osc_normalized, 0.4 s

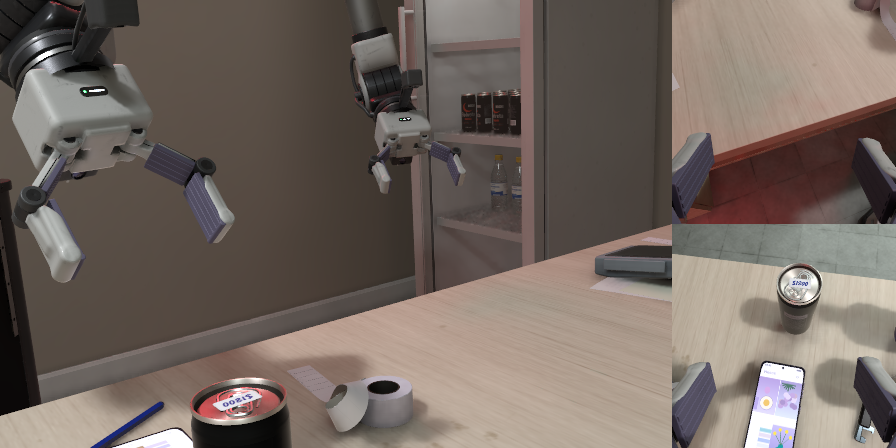R 496 -566 199, 54 -36 -76, -56 -83 0, 96. L 614 47 133, 34 -75 -57, -91 -41 -1, 96. Camera 705 -997 311, -20 96 -21, 98 19 -6

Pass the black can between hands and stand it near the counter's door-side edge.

done
